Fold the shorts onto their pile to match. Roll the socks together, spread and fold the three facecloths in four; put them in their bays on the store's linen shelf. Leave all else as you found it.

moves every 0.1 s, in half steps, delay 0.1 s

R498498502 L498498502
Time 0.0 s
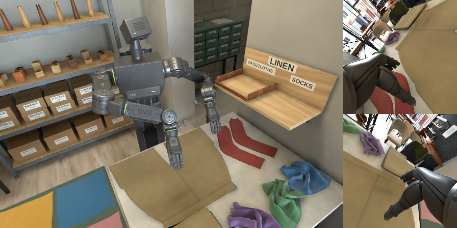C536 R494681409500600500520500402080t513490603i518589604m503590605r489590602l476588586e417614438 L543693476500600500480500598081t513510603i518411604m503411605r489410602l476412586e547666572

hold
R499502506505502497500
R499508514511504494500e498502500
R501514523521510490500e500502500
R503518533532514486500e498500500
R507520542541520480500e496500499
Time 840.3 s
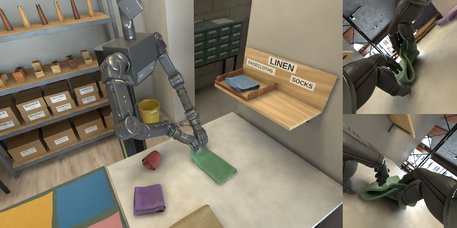C536 R520712456546587480574451454005t515533602i518551605m503551604r489548603l477549592e439645428 L527719471515584448478554581045t513490605i518433605m503433605r489432602l476431592e498665578

L477484513t500498499
L477486509
L482488506t500498500
Lt500499500
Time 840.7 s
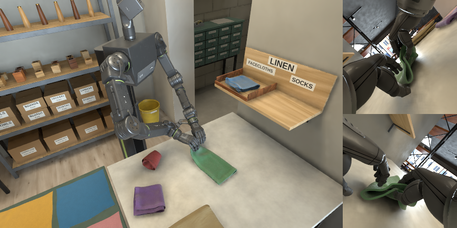C536 R520712456546587480574451454005t515533602i518551605m503551604r489548603l477549592e439645428 L524717472515584448478554581043t513489604i518433605m503433605r489432602l476431592e496666581

L493496503
hold
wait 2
R498500502 L503496507502500500500
R498504502500502500500 L505494513503498503500t500501500i500499500m500499500r500499500
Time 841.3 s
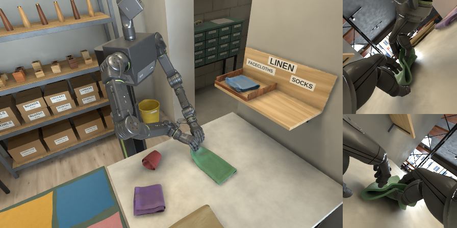C536 R520712456546587480574451454005t515533602i518551605m503551604r489548603l477549592e439645428 L523717473515584448478554581042t513488604i518433605m503433605r489432602l476431592e495666582

R496508501500504500500 L510492519507498504500
R495512503502508502500e497516514 L514492521509498504500i500499500l500499500
R495514505502508502500e492520517 L516490520512498503500m500499500
R494518507502508502500e491522521 L517492518512498503500t500501500i500499500r500499500l500499500
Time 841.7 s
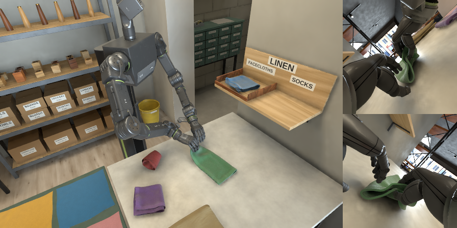C536 R519714456545587479573451452005t515533602i518551605m503551604r489548603l477549592e439647430 L525716475514586451476551583044t513489604i518432605m503432605r489432602l476430592e499664585

R495518505500508502500e491522521 L517492514511498505500
R493520505502508502500e491522521 L516496510513500505500
R493520505502510502500e491524523 L518496504515502505500
R494520507502510502500e491524523 L518496502519502506500
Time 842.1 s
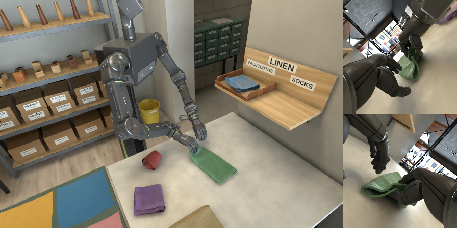C536 R519717457543588478572452449005t515533602i518551605m503551604r489548603l477549592e438650432 L527715477512589456475545585045t513490604i518432605m503432605r489431602l476430592e503662586

R494522509501510504500e492524525 L519496496521504507500
R492522508503510505500e492522525 L519498496523504505500
R492520508e491520523 L516498493520504504500
R494516507502506502500e491516521 L513498495516502503500
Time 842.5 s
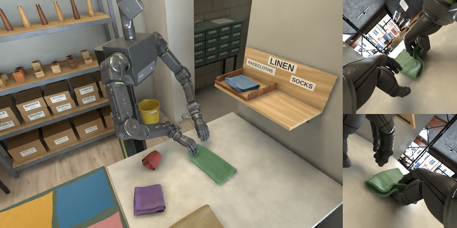C536 R518721458539589477569455444005t514533602i518551605m503551604r489548603l477549592e436654437 L531715477508594468475533591045t513490604i518432605m503432605r489431602l476430592e513656582

L507498497510502502500
R497504503500502500500
hold
hold
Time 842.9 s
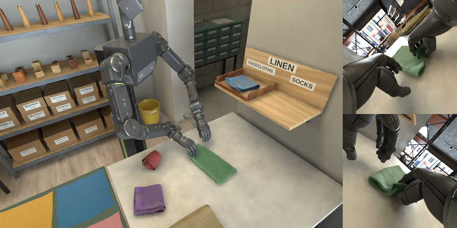C536 R517722458538589477569456442005t514533602i518551605m503551604r489548603l477549592e435656438 L532715477507596473476528593045t513490604i518432605m503432605r489431602l476430592e516654580

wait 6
R502498500
hold
R504496499500498500500
R505496497
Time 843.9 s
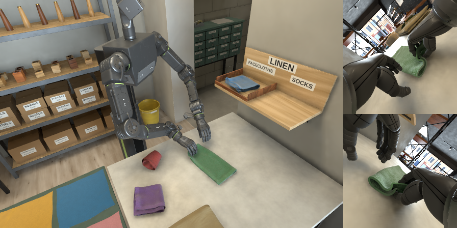C536 R517722458538589477569456442005t514533602i518551605m503551604r489548603l477549592e435656439 L532715477507596473476528593045t513490604i518432605m503432605r489431602l476430592e516654580

R507496495500496500500t499502500i499497499m500499500r500501499l500501500
R507496495t499495501i500501500m500502500r500505500l500505500
R505496495500496500500t498488502i500507501m500507501r501508499l500509500
R505494495t499491502i500504501m500504501r500506500l500507500
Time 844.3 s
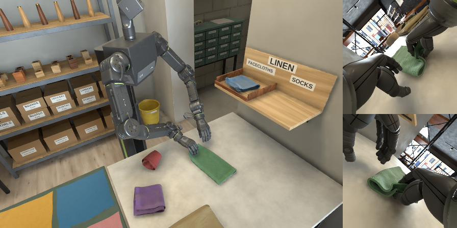C536 R519722457539589477570456444013t513528603i518553605m503554605r489552602l477554592e436655438 L532715477507596473476528593045t513490604i518432605m503432605r489431602l476430592e516654580

R505494495502496500500t499488501i500508500m500507500r500509500l500508500
R507494495t500497500i500502500m500502500r500504500l500503500
R505496495t500494500i500506500m500506500r500507500l500507500
R505496497500498500500t500496500m500505500r500505500l500506500
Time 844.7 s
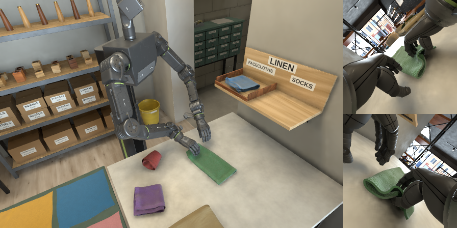C536 R520721457539590479571457444027t512519604i518560605m503559605r489560602l477561592e436654437 L532715477507596473476528593045t513490604i518432605m503432605r489431602l476430592e516654580

Ri500504500
hold
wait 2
R496498499 L496498499
R493498496 L493500496
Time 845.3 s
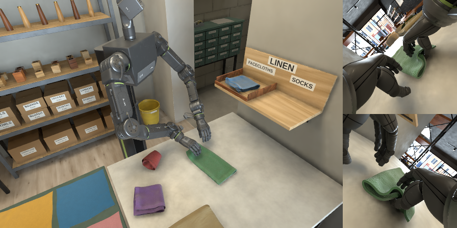C536 R520721456539590479571456445035t512516605i518563605m503564605r489564602l477566592e436654437 L532715477507596473476528593045t513490604i518432605m503432605r489431602l476430592e516654580

R489498495 L489500494502498500500
R487498493 L488502491
R485500493 L486502491502496500500
R485500493 L486502491
